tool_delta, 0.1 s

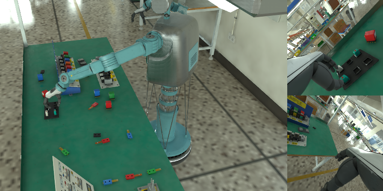R -14 917 2276, 0 100 0, -89 0 46, 96, tips 15 -11 123, 21 104 124, 4 105 125. L -522 1123 1412, 0 100 0, 97 0 25, 36, tips 15 -21 124, 22 -72 125, 4 -72 125. Base. Camera 1993, 2 59 81, 100 -3 0

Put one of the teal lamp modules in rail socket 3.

R500500500t499499500m500501500 L499499524500500500499t500500500i500500500m500500500 B500500500
